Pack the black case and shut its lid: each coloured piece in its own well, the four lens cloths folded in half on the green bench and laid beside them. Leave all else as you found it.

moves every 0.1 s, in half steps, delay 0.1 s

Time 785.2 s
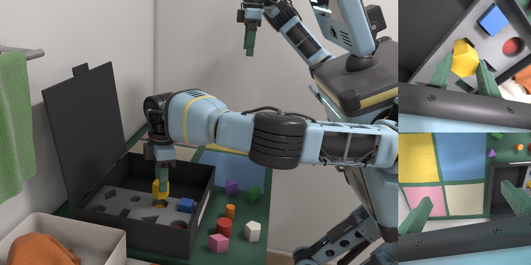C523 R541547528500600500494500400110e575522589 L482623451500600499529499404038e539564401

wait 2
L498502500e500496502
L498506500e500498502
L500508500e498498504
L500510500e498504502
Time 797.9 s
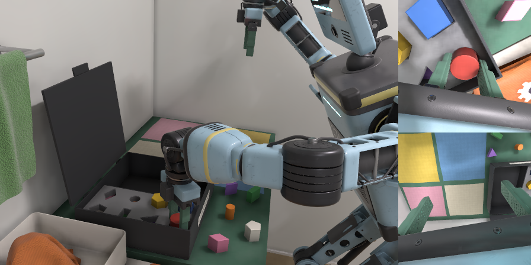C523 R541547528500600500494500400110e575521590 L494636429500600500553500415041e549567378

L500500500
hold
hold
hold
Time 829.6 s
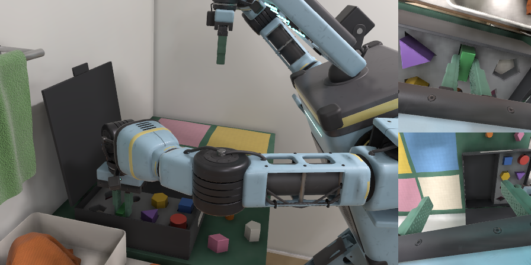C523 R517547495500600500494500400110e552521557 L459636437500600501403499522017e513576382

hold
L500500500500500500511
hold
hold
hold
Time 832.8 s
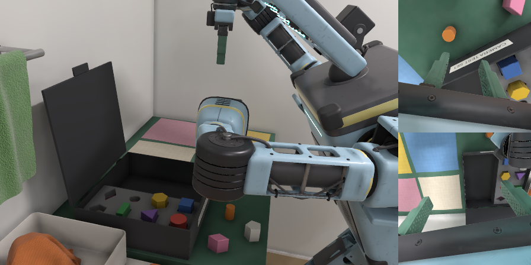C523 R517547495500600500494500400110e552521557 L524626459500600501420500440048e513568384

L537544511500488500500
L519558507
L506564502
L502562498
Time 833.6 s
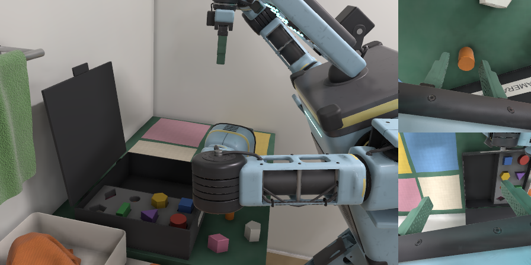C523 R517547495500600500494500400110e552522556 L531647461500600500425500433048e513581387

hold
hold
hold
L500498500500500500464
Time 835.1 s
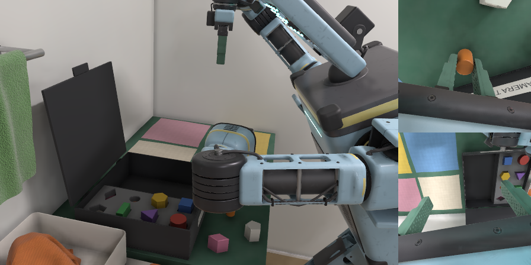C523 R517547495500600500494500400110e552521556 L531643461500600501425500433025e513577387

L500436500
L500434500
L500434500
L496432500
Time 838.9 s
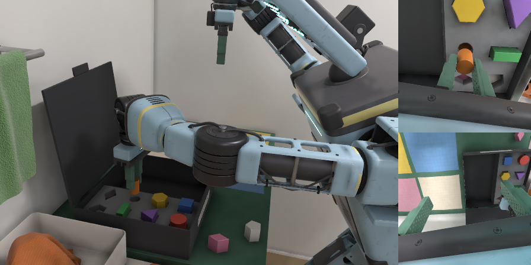C523 R517547495500600500494500400110e552521557 L463627455500600501462501408025e513572397

L502512500
L502512502
L500512500
L500510500
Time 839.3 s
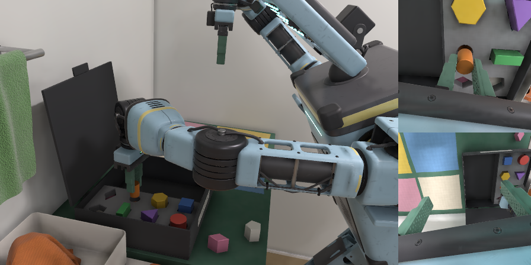C523 R517547495500600500494500400110e552521557 L463629455500600501462501408025e513573396

L500510500
L500510500
L500512500e498498504
L500512500
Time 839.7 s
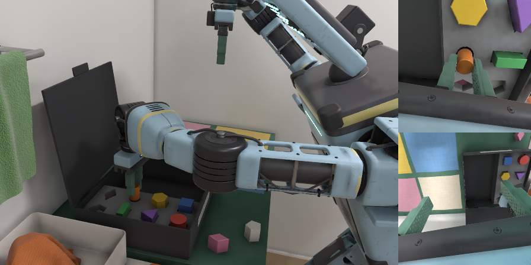C523 R517547495500600500494500400110e552521557 L463632455500600501462501408025e513574397

L500510500
L500510500
L500510500
L500512500
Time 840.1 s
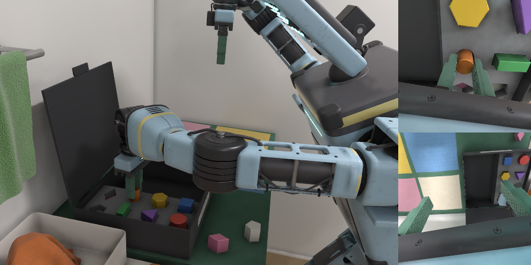C523 R517547495500600500494500400110e552521557 L463634455500600501462501408025e513575397

L500512500
L500510500
L500508500
L500506500
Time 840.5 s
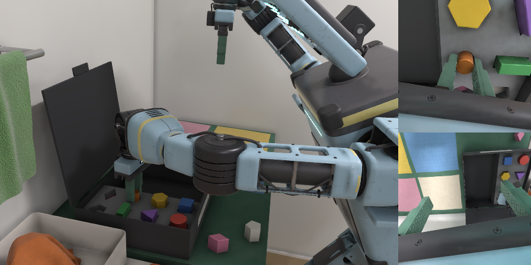C523 R517547495500600500494500400110e552521557 L463636455500600501462501408025e513576397

L500500500
hold
hold
hold
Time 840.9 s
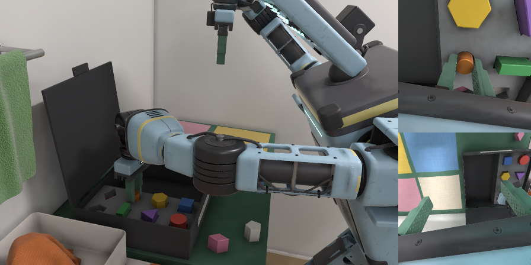C523 R517547495500600500494500400110e552521557 L463636455500600501462501408025e513576397

hold
hold
L500500500500500500511
hold
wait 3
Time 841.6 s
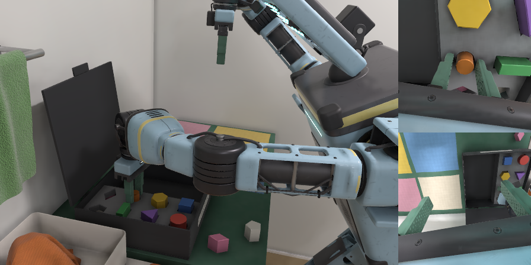C523 R517547495500600500494500400110e552521557 L463636455500600501462501408036e513576397

hold
L500486500
L500472500
L502454500
L508446499500500500524
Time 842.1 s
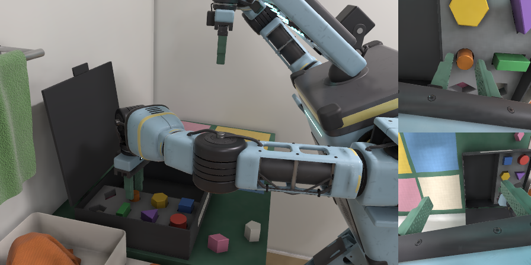C523 R517547495500600500494500400110e552521557 L463631455500600501462501408036e513573396

L528452496500494502500
L549472490500488504500
L561488485500486504500e500484442
L565498487500486504500e502486446
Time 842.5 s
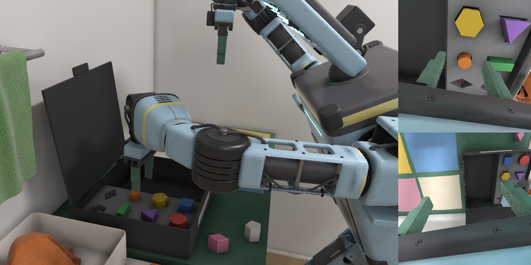C523 R517547495500600500494500400110e552521557 L472624453497600501468500405060e513569387

L567500489500486504500
L569502487500486504500
L567500487500486504500
L567500487500486504500
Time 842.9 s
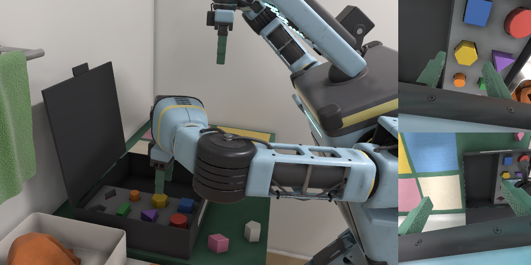C523 R517547495500600500494500400110e552521557 L487624451493600501478499402060e514567377

L567500487500488506500e506490469
L567500487500486506500e506486471
L569500487500486504500
L569502487500486504500
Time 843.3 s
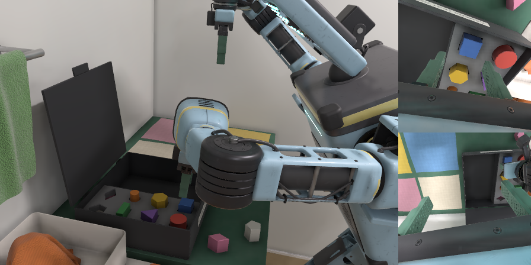C523 R517547495500600500494500400110e552521557 L501624448489599500488499401060e515565372

L567500487500486504500
L567500487502486504500
L567500487502486504500
L567500487500486504500e500492500
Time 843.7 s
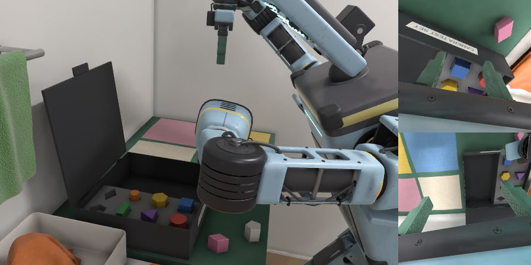C523 R517547495500600500494500400110e552521557 L516624445485599500499500400060e515565369

L569500487500486504500e501486508
L567502487500486506500
L565510487500486506500
L565522487500486504500
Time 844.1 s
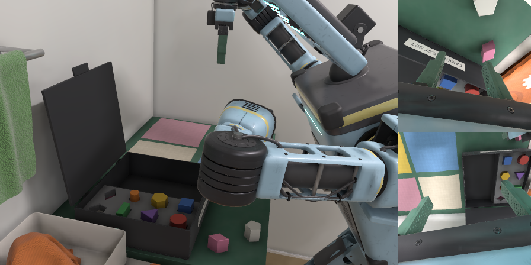C523 R517547495500600501494501400110e552521557 L530625443481598498509500400060e515563372

L557534490
L548546494
L538558497
L530562498500500500500e496538524
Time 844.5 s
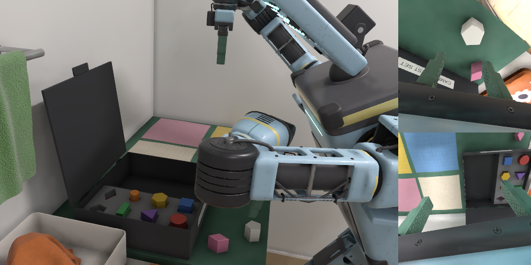C523 R517547495500600500494500400110e552521557 L541634441480598498513500401060e514570377

L522560498
L514554499
L506542500
L502530500
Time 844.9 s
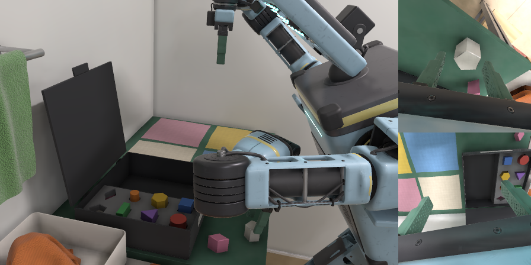C523 R517547495500600500494500400110e552521557 L544646441480598497513500401060e513578380

L500516500
hold
hold
hold
L500500500500500500466
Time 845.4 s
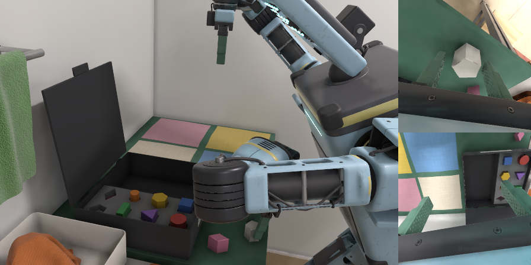C523 R517547495500600500494500400110e552521557 L544648441480598497513500401060e513579380

hold
hold
hold
hold
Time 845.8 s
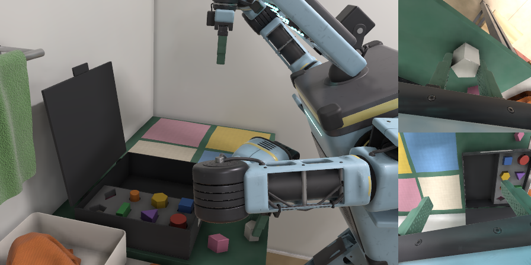C523 R517547495500600500494500400110e552521557 L544648441480598497513500401039e513579380

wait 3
L498486500
L494472500
L490454501
L488442501e502454494
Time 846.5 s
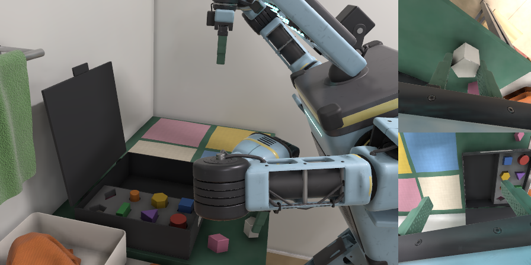C523 R517547495500600500494500400110e552521557 L543643441480598498513500401039e513575379

L486434501
L484432501
L482432501
L476434502
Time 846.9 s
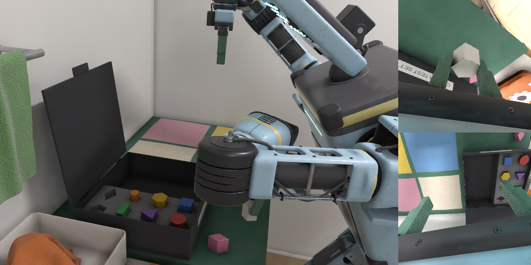C523 R517547495500600500494500400110e552521557 L540628441480598498513500401039e514565376

L464442501
L452452500
L440470501
L432484501
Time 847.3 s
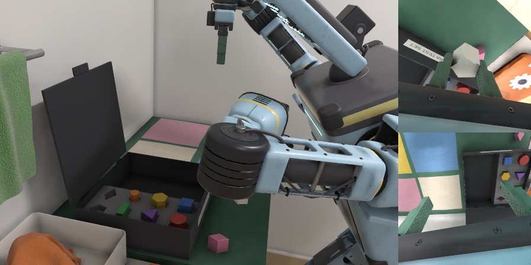C523 R517547495500600500494500400110e552521557 L530618441480598498513500401039e516560370

L430496501e504500478
L428500502e505498484
L428502502498502502500
L428500502
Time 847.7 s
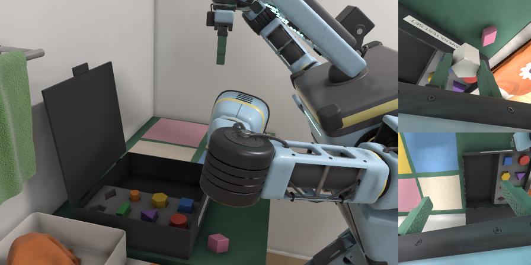C523 R517547495500600500494500400110e552521557 L515617441480598497512500401039e517559367

L432506499500502500500
L428502500
L428502502
L430502501
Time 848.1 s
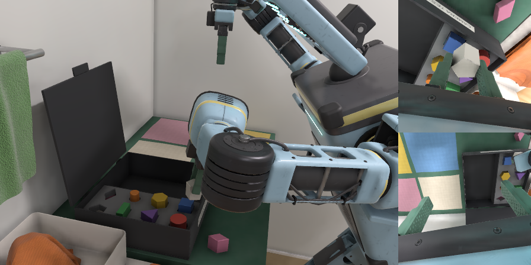C523 R517547495500600501494501400110e552521557 L500618441480598498511500401039e517562366

L430502501500502500500
L430502501e497500510
L430500501
L432500501
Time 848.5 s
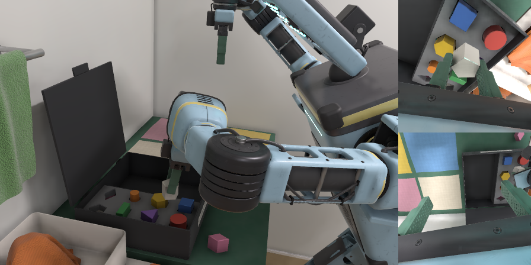C523 R517548495501600500494500400110e552522557 L485618441480598498510500401039e516563368

L430500501
L430504501500502502500
L430502501
L430502499e494500531
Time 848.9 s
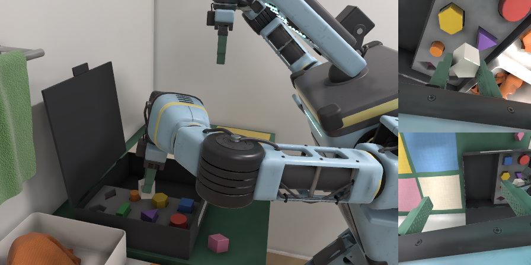C523 R517547495500600500494500400110e552521556 L469618441480598498510500400039e514565373

L430502501
L430502501500502500500
L430506501
L430510501
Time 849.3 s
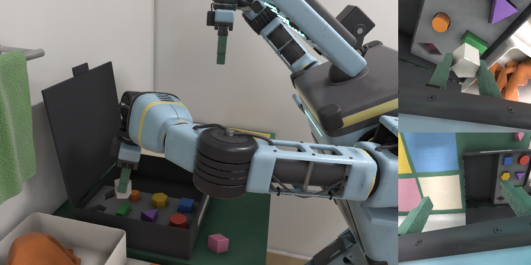C523 R517547495500600501494501400110e552521557 L454619441481598499509501400039e513566382

L440514505498500502500
L448516504
L460516503
L472512502
